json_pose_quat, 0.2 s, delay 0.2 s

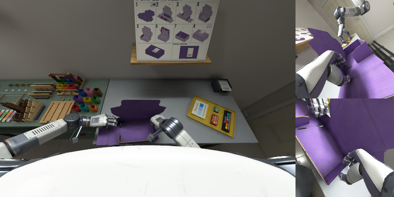R 306 -51 909, -11 -4 -99, 87 49 -12, 33, tips 15 23 124, 21 71 125, 4 71 125, -13 71 122, -27 73 109. L 323 239 890, 8 -45 -89, -13 88 -45, 33, tips 15 -23 124, 21 -71 125, 4 -71 125, -12 -76 121, -26 -80 108. Base. Head 0 57. Camera 120 0 1548, 54 0 -84, 0 -100 0
{"right": {"position": [0.306, -0.051, 0.909], "rotation": [0.038, -0.504, -0.861, 0.046], "gripper": 0.033, "thumb": [0.015, 0.023, 0.124], "index": [0.021, 0.071, 0.125], "middle": [0.004, 0.071, 0.125], "ring": [-0.013, 0.071, 0.122], "little": [-0.027, 0.073, 0.109]}, "left": {"position": [0.323, 0.239, 0.890], "rotation": [0.022, -0.074, 0.970, -0.231], "gripper": 0.033, "thumb": [0.015, -0.023, 0.124], "index": [0.021, -0.071, 0.125], "middle": [0.004, -0.071, 0.125], "ring": [-0.012, -0.076, 0.121], "little": [-0.026, -0.080, 0.108]}, "base": [0.000, 0.000, 0.000], "head": [-0.001, 1.000]}

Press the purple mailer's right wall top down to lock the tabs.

{"right": {"position": [0.291, -0.026, 0.905], "rotation": [0.047, -0.616, -0.784, 0.059], "gripper": 0.032, "little": [-0.028, 0.073, 0.109]}, "left": {"position": [0.309, 0.281, 0.858], "rotation": [0.052, -0.123, 0.924, -0.358], "thumb": [0.015, -0.024, 0.124], "ring": [-0.013, -0.072, 0.121], "little": [-0.024, -0.075, 0.109]}}
